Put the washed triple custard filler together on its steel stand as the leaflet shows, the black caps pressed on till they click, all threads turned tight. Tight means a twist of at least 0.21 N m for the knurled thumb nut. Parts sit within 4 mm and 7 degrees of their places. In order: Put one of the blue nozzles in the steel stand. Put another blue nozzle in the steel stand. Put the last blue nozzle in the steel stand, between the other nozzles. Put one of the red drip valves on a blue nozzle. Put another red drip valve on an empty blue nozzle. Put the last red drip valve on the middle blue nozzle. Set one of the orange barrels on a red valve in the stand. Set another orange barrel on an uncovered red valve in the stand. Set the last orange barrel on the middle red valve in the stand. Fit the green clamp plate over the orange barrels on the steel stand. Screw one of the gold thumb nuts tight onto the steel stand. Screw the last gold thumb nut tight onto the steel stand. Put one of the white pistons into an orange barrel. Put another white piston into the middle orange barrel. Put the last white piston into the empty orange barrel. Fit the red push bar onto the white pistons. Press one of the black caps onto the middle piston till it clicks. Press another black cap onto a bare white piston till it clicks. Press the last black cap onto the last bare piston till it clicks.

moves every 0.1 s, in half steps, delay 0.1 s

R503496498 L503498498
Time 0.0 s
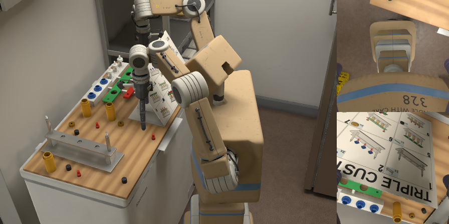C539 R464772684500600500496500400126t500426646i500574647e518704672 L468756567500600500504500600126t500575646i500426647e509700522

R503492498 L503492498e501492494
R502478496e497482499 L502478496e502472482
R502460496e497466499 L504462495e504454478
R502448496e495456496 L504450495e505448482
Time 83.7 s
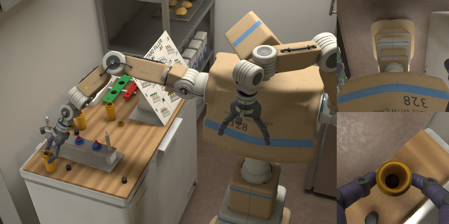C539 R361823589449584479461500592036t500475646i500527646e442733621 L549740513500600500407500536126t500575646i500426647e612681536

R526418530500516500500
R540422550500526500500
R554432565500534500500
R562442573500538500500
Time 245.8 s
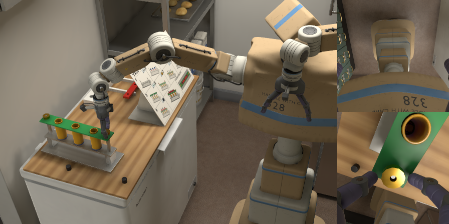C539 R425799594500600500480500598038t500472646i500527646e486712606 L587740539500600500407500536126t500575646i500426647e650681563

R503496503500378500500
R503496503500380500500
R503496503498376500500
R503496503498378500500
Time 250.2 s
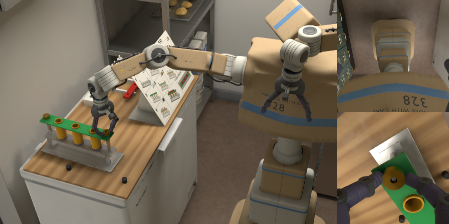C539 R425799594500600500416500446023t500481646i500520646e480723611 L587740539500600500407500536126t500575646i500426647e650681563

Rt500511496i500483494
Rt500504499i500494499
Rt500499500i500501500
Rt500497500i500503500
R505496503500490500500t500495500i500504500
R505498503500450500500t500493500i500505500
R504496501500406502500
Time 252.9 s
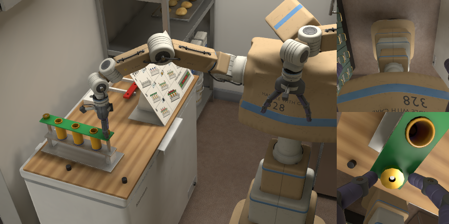C539 R425799595500600500470500595038t500473646i500527647e486713606 L587740539500600500407500536126t500575646i500426647e650681563

R504498501500376500500
R504498501500378500500
R503496503498380500500
R503496503498386500500
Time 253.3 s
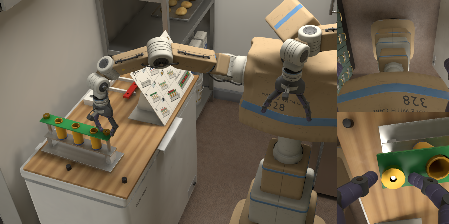C539 R425799594500600500407500536038t500473646i500527647e484717605 L587740538500600500407500536126t500575646i500426647e650681563

R505498503500426500500
R506498501500470500500
hold
R506496501
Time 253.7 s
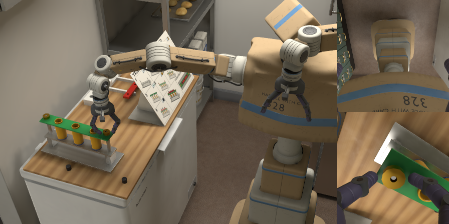C539 R425799595500600500400500493038t500473646i500527647e483719605 L587740539500600500407500536126t500575646i500426647e650681563

Rt500505500i500494500
hold
R502496500t500505500i500494500
R502496500500502500500t500505500i500494500
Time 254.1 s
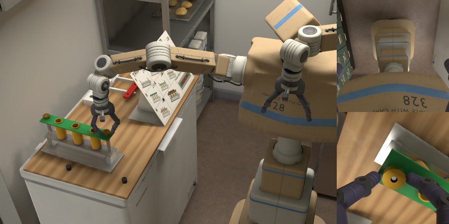C539 R425799594500600500400500493028t500477646i500522647e483719605 L587740539500600500407500536126t500575646i500426647e650681563

R504498501500510500500t500505500i500494500
R505498503500550500500t500499500i500497500
R506496501500592500500t500505498i500491497
R506496501500618500500t500511496i500483493
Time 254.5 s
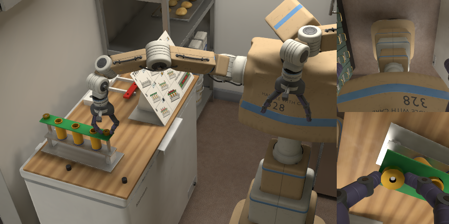C539 R424799594500600500404500526025t500478646i500520648e484718605 L587740539500600500407500536126t500575646i500426647e650681563

R506496501500624500500t500516494i500476489
R506496501500622500500i500477490
R503496503500624500500t500516494i500477490
R503494503502624500500
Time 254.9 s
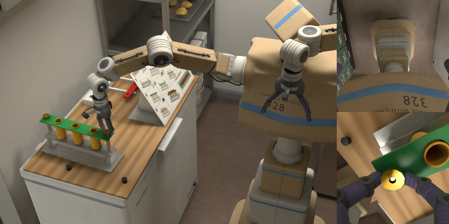C539 R425799594501600499460501592022t500480646i500519647e485714607 L587740539500600500407500536126t500575646i500426647e650681563

R503494503502622500500
R503496503502624500500
R503494503500624502500
R505494503502626500500
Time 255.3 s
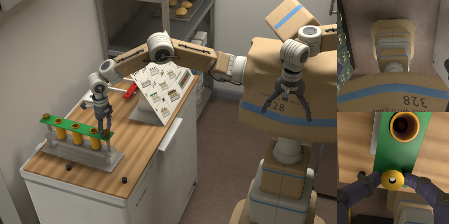C539 R425799594500600499545500589022t500480646i500519647e486712609 L587740538500600500407500536126t500575646i500426647e650681563

R503494503502624500500
R503496503502624500500
R505494503500624500500
R505494505500624500500
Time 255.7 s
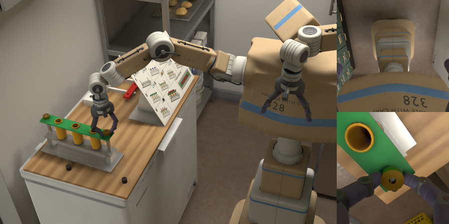C539 R425799594500600499598500520022t500480646i500519647e485712611 L587740538500600500407500536126t500575646i500426647e650681563

R505496505500622500500
R505496505500624498500
R505494505500622498500
R505496505502624498500
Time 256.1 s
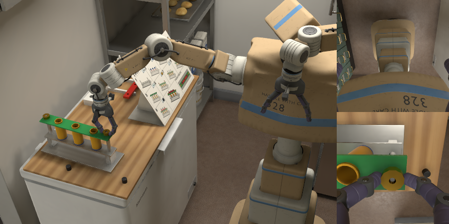C539 R424799594500600499578499437022t500480646i500519647e483715613 L587740538500600500407500536126t500575646i500426647e650681563

R505496505502626498500
R505496503500622500500
R507496504500622500500
R507496504500624500500
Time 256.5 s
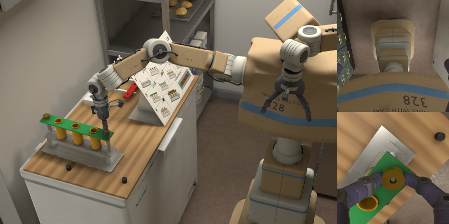C539 R424799594500600499500499400022t500481646i500520647e482718613 L587740539500600500407500536126t500575646i500426647e650681563

R505496503500624498500
R505496503500624498500
R505496503500616500500
R507496504500574500500
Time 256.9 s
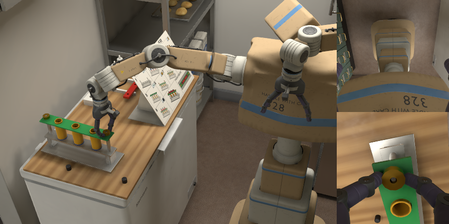C539 R424799594500600500424500436022t500481646i500520647e480723611 L587740538500600500407500536126t500575646i500426647e650681563

R507496504500530500500
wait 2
Rt500510496i500482493
Rt500504499i500493498
Rt500499500i500501500
R505496503500488500500t500497500i500503500
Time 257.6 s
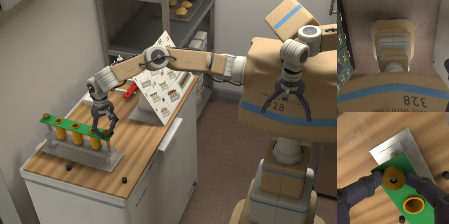C539 R425799595500600500415500447024t500481646i500521647e480724610 L587740539500600500407500536126t500575646i500426647e650681563

R504496501500448502500t500495500i500504500
R504496501500406502500t500492500i500505499
R506496501500382500500t500495500
R506496501500378500500t500497500i500502500
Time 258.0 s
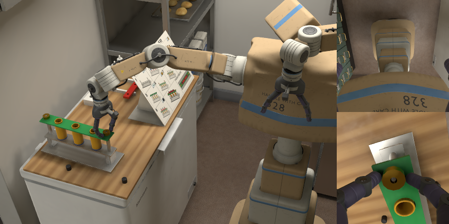C539 R425799595500600500448500415035t500474646i500526647e481721612 L587740539500600500407500536126t500575646i500426647e650681563

R504496501500378502500
R503496503500378502500
R503496503500378500500
R504496501500378500500
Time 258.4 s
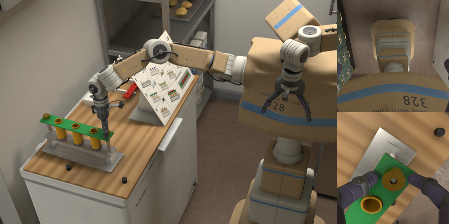C539 R425799595500600500533500406038t500473646i500527647e483717612 L587740539500600500407500536126t500575646i500426647e650681563

R504496501500376502500
R504496501498376502500
R505496503498378500500
R503496503500378500500
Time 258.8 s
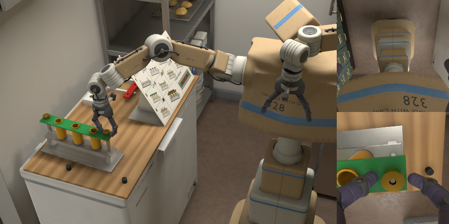C539 R425799594500600500594499466038t500473646i500527647e484714612 L587740539500600500407500536126t500575646i500426647e650681563

R504496501500376502500
R504496501500376502500
R504496501498376502500
R503496503498376500500
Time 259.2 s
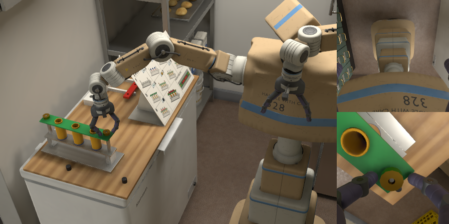C539 R425799595500600500586499551038t500473646i500527647e485712610 L587740538500600500407500536126t500575646i500426647e650681563

R503496503500376500500
R504496501500376502500
R504496501498376502500
R504496501498376500500
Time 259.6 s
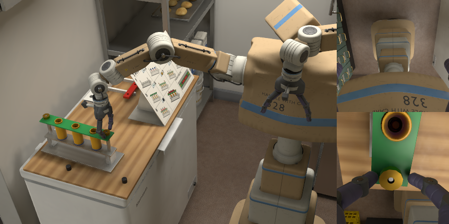C539 R425799595500600500514500599038t500473646i500527647e486712607 L587740539500600500407500536126t500575646i500426647e650681563

R503496503500376500500
R503496503500378500500
R504496501498378500500
R504498501498378500500
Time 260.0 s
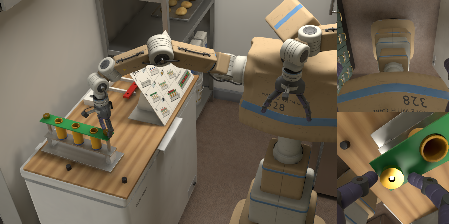C539 R425799595500600500432500573038t500473646i500527647e485715605 L587740539500600500407500536126t500575646i500426647e650681563

R504498501498376500500
R506496501500384500500
R505496503500426500500
R505498503498472500500
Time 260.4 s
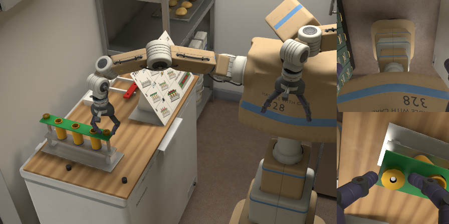C539 R425799595500600500400500499038t500473646i500527647e483719604 L587740539500600500407500536126t500575646i500426647e650681563

hold
R504496501500500500500
hold
hold
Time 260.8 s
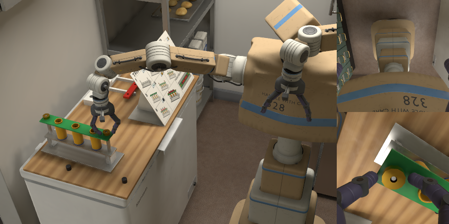C539 R424799595500600500400500493038t500473646i500527647e483719605 L587740539500600500407500536126t500575646i500426647e650681563

Rt500504500i500494500
R504496501
R504496501500502500500t500504500i500494500
R504496501500510500500t500504500i500494499
